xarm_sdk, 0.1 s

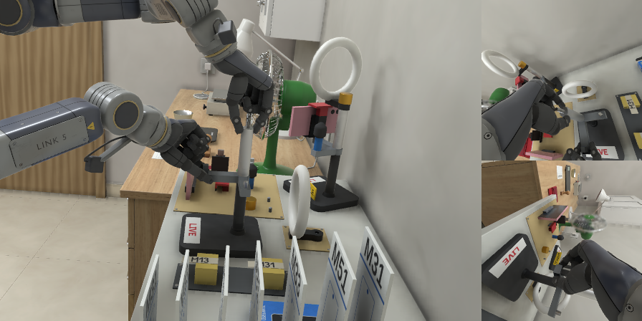R 547 83 133, 73 22 -65, -29 96 0, 7, tips 16 31 125, 16 61 126, 7 45 62, -10 43 56, -22 41 51. L 614 101 229, 0 0 -100, -83 -55 0, 6, tips 15 -31 124, 15 -62 125, 7 -44 73, -10 -40 64, -21 -39 58. Camera 734 -658 453, -15 92 -35, 98 20 9
right.set_servo_cartesian([547.4, 83.4, 132.8, -179.9, 49.8, -162.9])
right.set_gripper_position(60)
right.move_thumb(16.1, 31.4, 124.8)
right.move_index(16.1, 61.4, 125.5)
right.move_middle(6.5, 44.9, 62.3)
right.move_ring(-10.0, 43.0, 56.3)
right.move_little(-21.8, 41.4, 51.3)
left.set_servo_cartesian([613.9, 101.3, 229.3, 179.8, 0.1, -56.3])
left.set_gripper_position(55)
left.move_thumb(14.7, -31.5, 124.0)
left.move_index(15.4, -62.0, 124.7)
left.move_middle(6.7, -43.5, 72.6)
left.move_ring(-9.8, -40.4, 64.3)
left.move_little(-21.1, -39.4, 58.3)

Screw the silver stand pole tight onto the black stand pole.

right.set_servo_cartesian([547.5, 83.6, 132.6, -179.9, 49.8, -162.9])
right.set_gripper_position(0)
right.move_thumb(17.3, 43.6, 121.6)
right.move_index(18.0, 49.3, 121.9)
right.move_middle(6.5, 45.0, 62.2)
right.move_ring(-10.1, 43.3, 56.1)
right.move_little(-21.4, 41.1, 51.1)
left.set_servo_cartesian([613.8, 101.5, 229.6, 179.8, 0.2, -60.8])
left.set_gripper_position(0)
left.move_thumb(20.9, -72.5, 102.1)
left.move_index(23.3, -25.3, 103.9)
left.move_middle(6.7, -43.5, 69.6)
left.move_ring(-9.8, -40.4, 61.3)
left.move_little(-20.5, -39.4, 56.3)
